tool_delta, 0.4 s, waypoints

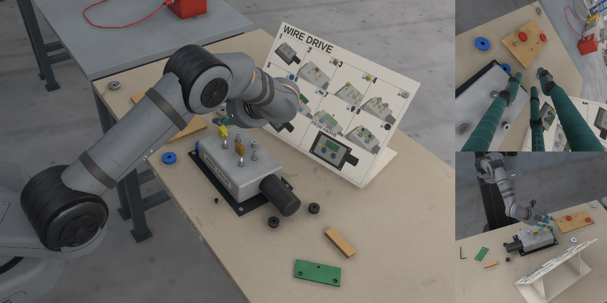R -1 738 901, -39 64 66, -41 -76 50, 41. Base. Camera 877, 1 70 71, 100 -2 0

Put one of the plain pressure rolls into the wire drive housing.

R475529526528495482532 B500499500
